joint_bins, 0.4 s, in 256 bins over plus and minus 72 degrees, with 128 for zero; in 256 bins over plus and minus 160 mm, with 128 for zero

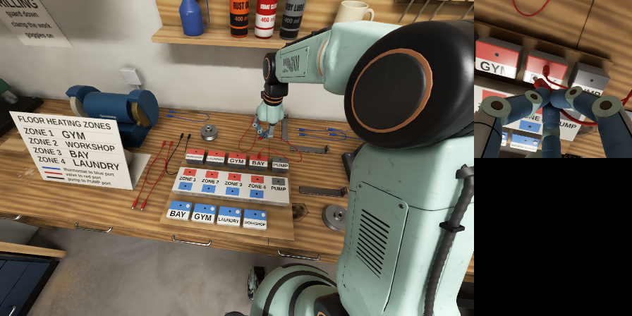R joints -18 26 89 0 62 122, 499 167 197, -3 1 -100, -24 -97 0, 1, tips 0 -11 147, 7 2 143, -7 2 143. Torso joints 313. Base. Camera 41 219 675, 57 7 -82, 13 -99 0

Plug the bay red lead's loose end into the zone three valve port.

95 133 129 89 152 150 0 128 128 128 128 128 128 128 128 128 128 128 128 128
